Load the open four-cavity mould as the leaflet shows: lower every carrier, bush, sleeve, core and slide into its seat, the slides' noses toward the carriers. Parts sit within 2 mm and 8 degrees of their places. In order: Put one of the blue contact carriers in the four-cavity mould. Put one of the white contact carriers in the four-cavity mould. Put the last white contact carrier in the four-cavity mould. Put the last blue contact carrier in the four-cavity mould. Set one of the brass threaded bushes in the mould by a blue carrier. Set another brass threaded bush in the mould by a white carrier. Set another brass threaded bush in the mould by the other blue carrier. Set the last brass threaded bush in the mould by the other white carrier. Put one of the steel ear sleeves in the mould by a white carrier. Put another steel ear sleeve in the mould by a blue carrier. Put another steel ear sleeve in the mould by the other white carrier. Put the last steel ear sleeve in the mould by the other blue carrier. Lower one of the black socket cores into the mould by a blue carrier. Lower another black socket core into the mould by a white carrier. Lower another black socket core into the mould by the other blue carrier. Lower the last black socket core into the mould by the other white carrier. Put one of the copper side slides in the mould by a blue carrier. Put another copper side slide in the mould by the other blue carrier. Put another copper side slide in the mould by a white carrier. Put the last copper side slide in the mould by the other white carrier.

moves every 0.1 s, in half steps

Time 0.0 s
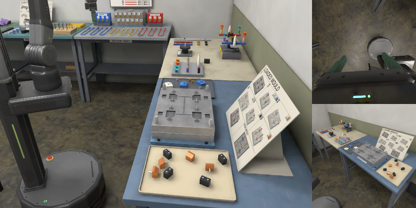C529 R400589675500600500527500404110e356502598

R500498497
B502497500
B508490500
B516481500
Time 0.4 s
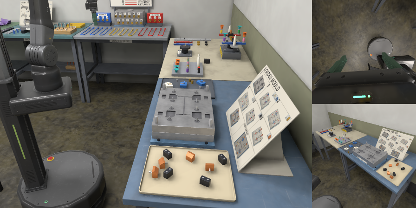C529 R402589673500600500527500404110e358502597

B525472500
B531464500
B536458500
B540454500
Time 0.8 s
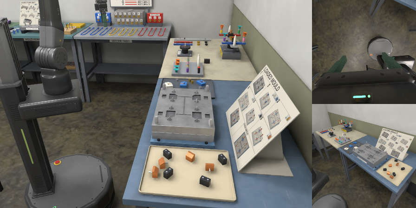C529 R421589661500600500527500404110e374502586

B542452500
B542452500
B540454500
B537457500
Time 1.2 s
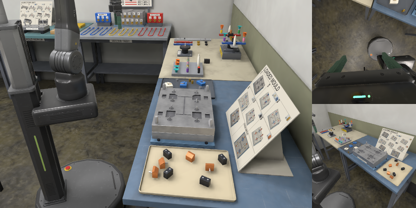C529 R444589646500600500527500404110e397502572

B532462500
B526469500
B519478500
R496500501 B511488500
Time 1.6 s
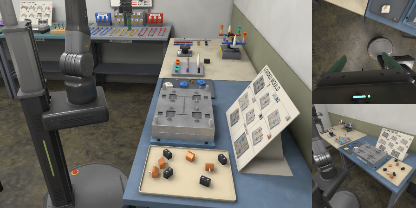C529 R457589637500600500527500404110e412502561

hold
hold
hold
hold
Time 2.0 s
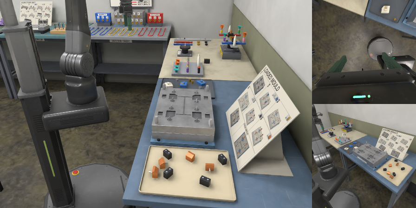C529 R457589637500600500527500404110e413502561

hold
hold
hold
R507498496500502500500
R520498495500506500460
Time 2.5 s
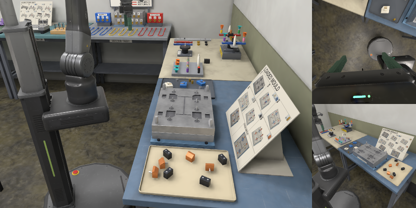C529 R458589637500600500527500404110e413502561

R545500489500516500460
R571500484500526500460
R589504480500532500500
R599508479500536500500
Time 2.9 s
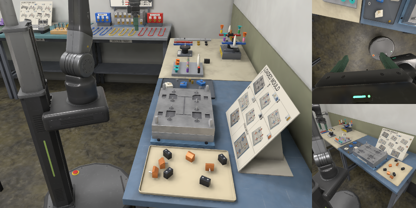C529 R469589635500600500513500401098e418503564

R601522477500536500466
R599534479500534497500
R594546481500532497500
R588556481501532499500
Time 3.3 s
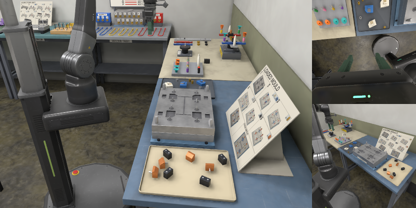C529 R493596630500600500484500401060e429507571

R582562481500530500500
R579566481499530499500
R578570483500528497500
R575572482501528499500
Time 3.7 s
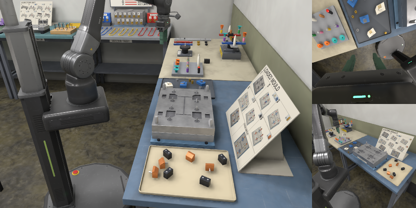C529 R511611627500600500462500408053e443514578

R574572484501526499500
R574572484500526497500
R571574484499526499500
R571574484500526500500
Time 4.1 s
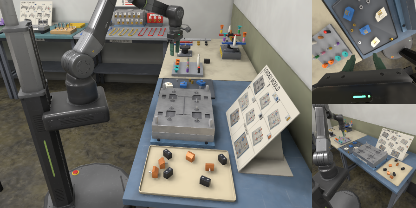C529 R527627623500600499444499417053e457524583

R574574484501526499500
R575572482501528499500
R575570482501528499500
R577568484500528497500
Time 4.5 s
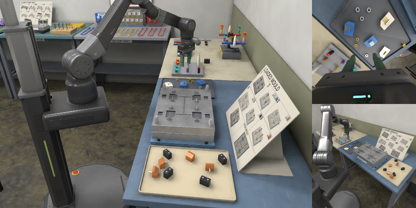C529 R544644620499600500428500430053e472538587

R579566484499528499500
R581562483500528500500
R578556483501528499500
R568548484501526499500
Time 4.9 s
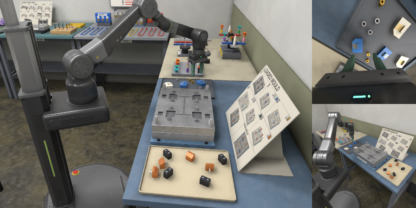C529 R560656617499600500416499445053e485555588

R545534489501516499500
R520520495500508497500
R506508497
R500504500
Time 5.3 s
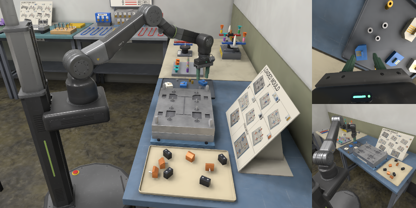C529 R568663615500600500411500455053e490562588

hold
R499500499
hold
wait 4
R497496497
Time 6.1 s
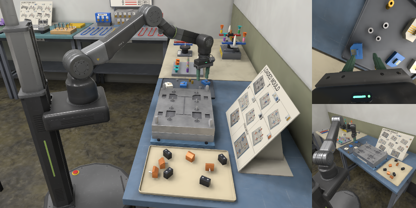C529 R568664615501600500411500454053e490563588

hold
hold
hold
R503498500
R510496504500502500495
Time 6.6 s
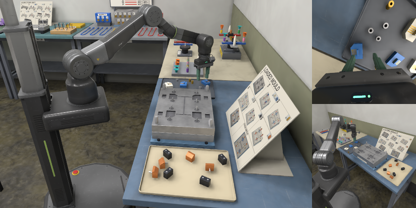C529 R569664615500600500411500455053e490563588

R520496509501504501500
R525498512501504501500
R520498509500504500500
R510498504
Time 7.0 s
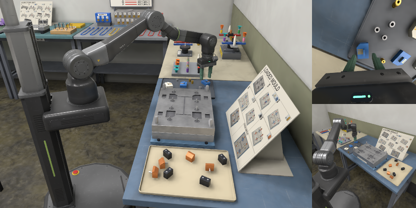C529 R574663617500600500410500457048e492569589

R501498501
R499502499
R499502499
hold
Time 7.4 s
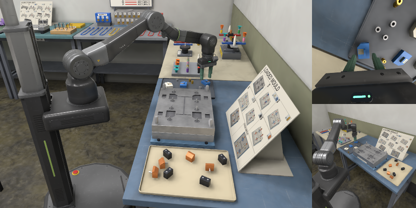C529 R574664618500600500410500457048e493570589

R499500499
hold
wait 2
R499502501500502500500
R499508501500504500500
